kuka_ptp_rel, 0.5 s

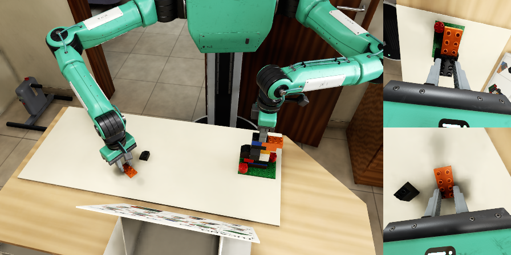R joints 80 60 -97 96 -97 74 -10, 583 -385 31, 1 1 -100, 74 -67 0, 25. L joints 82 29 -79 100 84 -98 -30, 572 84 176, 0 0 -100, 98 -18 0, 25. Torso joints 660. Base. Camera 1188 -89 877, -68 -5 -73, -3 100 -5

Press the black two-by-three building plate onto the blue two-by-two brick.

R: PTP_REL {A1 0.06, A2 0.25, A3 0.01, A4 0.41, A5 -0.10, A6 -0.01, A7 0.18}
R: GRIP(0.0)
L: PTP_REL {A1 0.89, A2 0.03, A3 0.72, A4 0.42, A5 0.92, A6 -1.01, A7 0.42}
L: GRIP(0.0)
